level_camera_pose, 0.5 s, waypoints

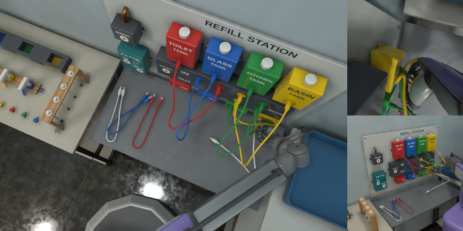R 323 1125 264, -62 22 75, 22 97 -10, 0, tips 17 36 104, 20 59 103, 7 33 80, -8 29 72, -17 31 64. Base. Camera 2017, -1 97 25, 100 1 0
R581781316438522575522597490000t500500500i500500500m500500500r500500500l500500500 B500500500

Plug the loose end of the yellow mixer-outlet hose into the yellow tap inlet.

R582781320441526576519597482000t503521487i503483489m500500494r500499495l501500497
